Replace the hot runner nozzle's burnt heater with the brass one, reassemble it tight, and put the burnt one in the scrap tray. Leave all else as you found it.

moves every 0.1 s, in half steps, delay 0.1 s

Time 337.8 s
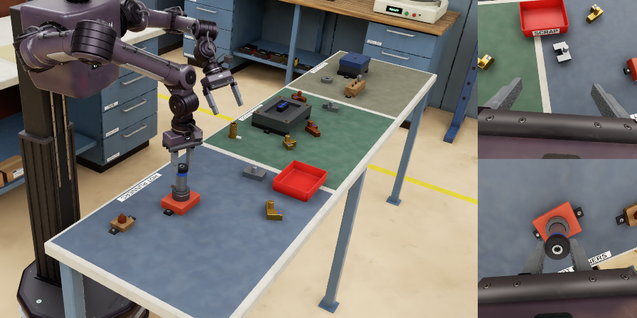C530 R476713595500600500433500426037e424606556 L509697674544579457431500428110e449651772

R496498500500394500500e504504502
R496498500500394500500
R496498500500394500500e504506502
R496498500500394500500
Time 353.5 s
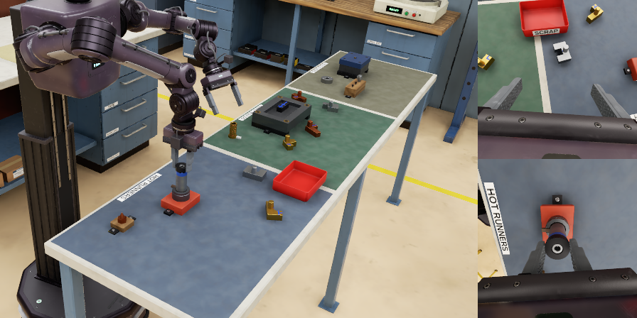C530 R476712595500600500597500475037e424605556 L509697674544579457431500428110e449651772

R496498498500394500500
R496498498500392500500
R496498498500400500500
R496498498500438500500
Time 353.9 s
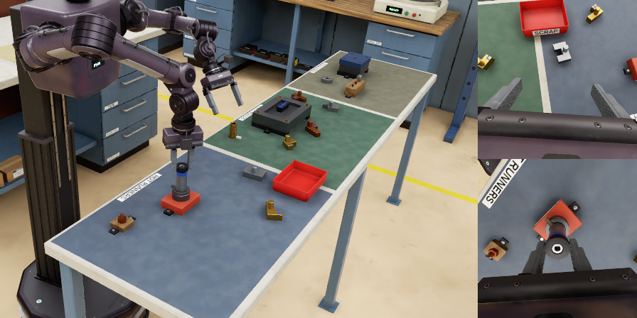C530 R476712595500600500586500551037e424602558 L509697674544579457431500428110e449651772

hold
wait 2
R498498498500500500510
R498498498500500500509
hold
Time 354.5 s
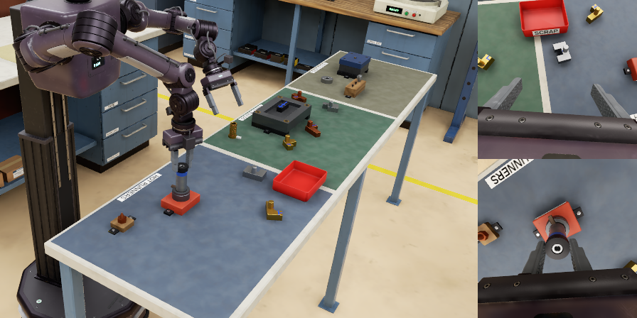C530 R476712595500600500581500559037e424601558 L509697674544579457431500428110e449651772

hold
hold
hold
R496500500500524500500
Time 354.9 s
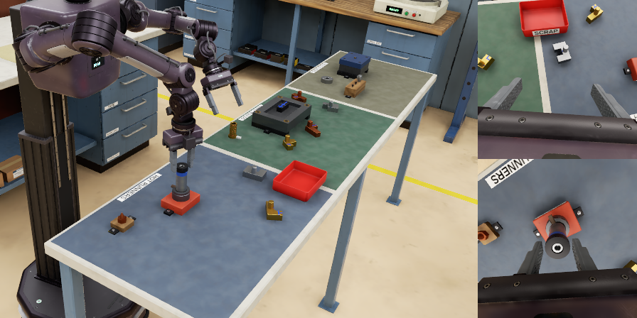C530 R476712595500600500581500559046e424601558 L509697674544579457431500428110e449651772

R496500500500566498500
R496500498500596498500
R496498498500604500500
R498498500500604500500e504524492
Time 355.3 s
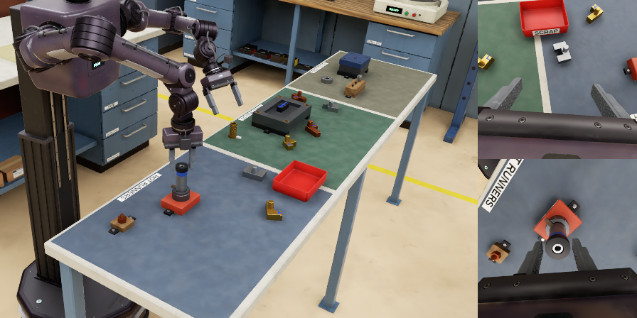C530 R476712595500600500599500510046e424606555 L509697674544579457431500428110e449651772

R498500500500604500500
R498500500500606500500
R498498500500606500500
R498498498500604500500e500520492
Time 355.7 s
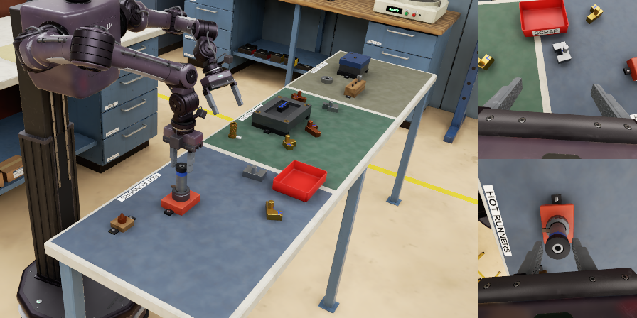C530 R476712595500600500577500436046e424612553 L509697674544579457431500428110e449651772

R496500498500604500500
R496500498500606500500
R498498500500606498500
R498498500500604500500e502506500
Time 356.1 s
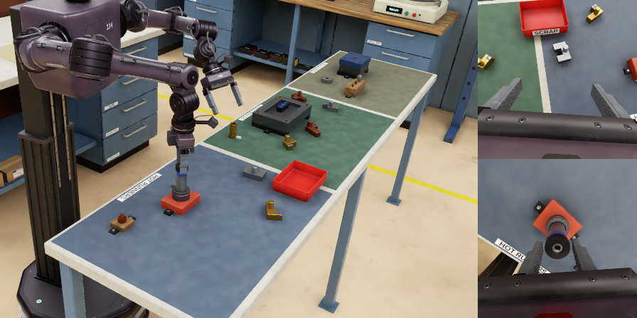C530 R476712595500600500507500400046e423617550 L509697674544579457431500428110e449651772

R496500500500604500500e504498504
R496500500500606500500
R498498500500606500500e504500504
R498500498500606500500e504494506
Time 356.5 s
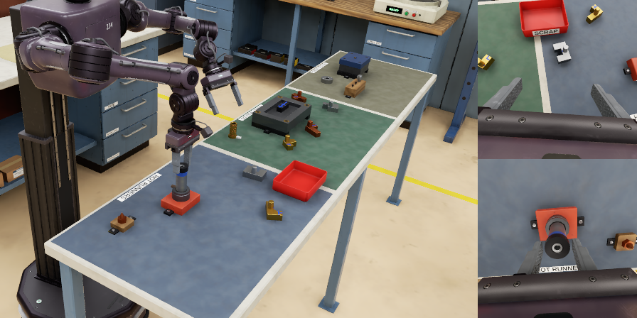C530 R476712595500600500433500425046e423617550 L509697674544579457431500428110e449651772

R498498498500604500500e504500504
R496498500500604500500e502500502
R496498500500606500500
R496500500500606500500e504500504
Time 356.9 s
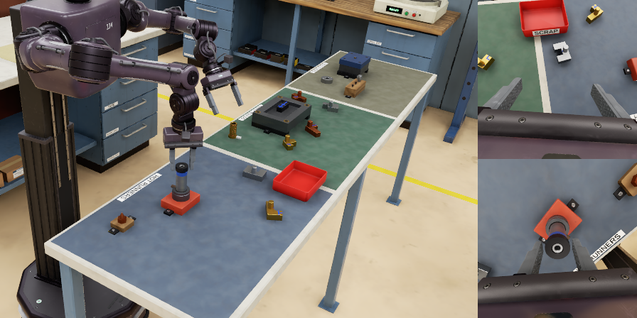C530 R476712595500600500400500495046e423617550 L509697674544579457431500428110e449651772

R498500498500606500500e504496504
R498498498500604500500
R496498498500604500500e502500502
R496500498500606500500
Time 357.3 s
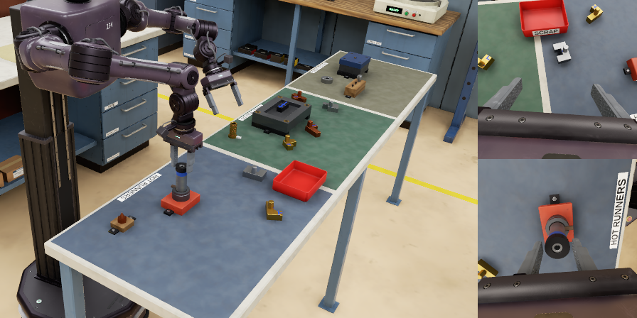C530 R476712595500600500427500568046e423617550 L509697674544579457431500428110e449651772

R498498500500606500500e504494506
R496500500500582500500
R498498500500538500500e504492506
hold
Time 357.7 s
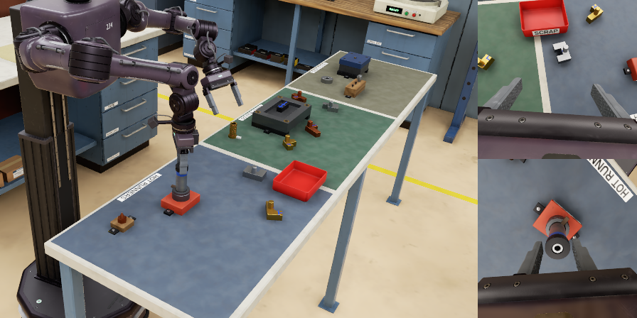C530 R476712595500600500485500599046e423616551 L509697674544579457431500428110e449651772

R498498498
R496498498500500500500
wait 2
R498500500500500500460
R498500500500500500460
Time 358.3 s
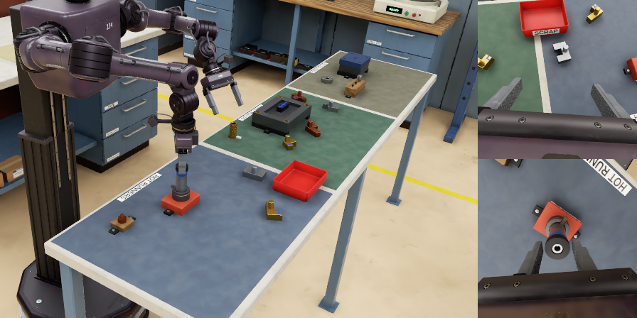C530 R476712595500600500486500599046e423615551 L509697674544579457431500428110e449651772

R498498500500500500460
R498498498
R496498498500500498460
R496500500500500498490
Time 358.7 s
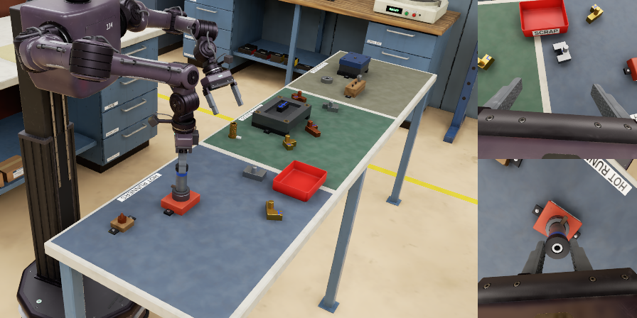C530 R476712595500600500486500599037e423615551 L509697674544579457431500428110e449651772

R496498500500476500490
R496498500500434500490
R496498500500404500500
R496498500500394500500e504478512
